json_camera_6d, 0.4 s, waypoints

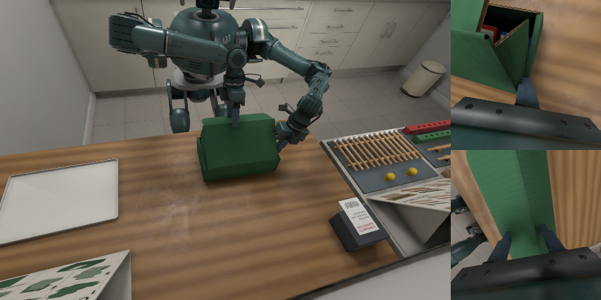R 25 -110 774, -3 81 59, 22 58 -78, 60. L 199 -4 829, -30 63 71, 93 3 36, 0. Base. Camera 712, 10 -63 -77
{"right": {"position": [0.025, -0.110, 0.774], "rotation": [0.974, -0.113, 0.195, 0.224, 0.580, -0.783], "gripper": 0.060}, "left": {"position": [0.199, -0.004, 0.829], "rotation": [-0.207, -0.774, 0.598, 0.931, 0.031, 0.363], "gripper": 0.000}, "base": [0.000, 0.000, 0.000]}

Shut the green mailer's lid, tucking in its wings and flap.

{"right": {"position": [0.027, -0.079, 0.782], "rotation": [0.974, -0.112, 0.196, 0.224, 0.572, -0.789], "gripper": 0.060}, "left": {"position": [0.198, 0.004, 0.839], "rotation": [-0.198, -0.781, 0.593, 0.932, 0.036, 0.360], "gripper": 0.000}, "base": [0.000, 0.000, 0.000]}
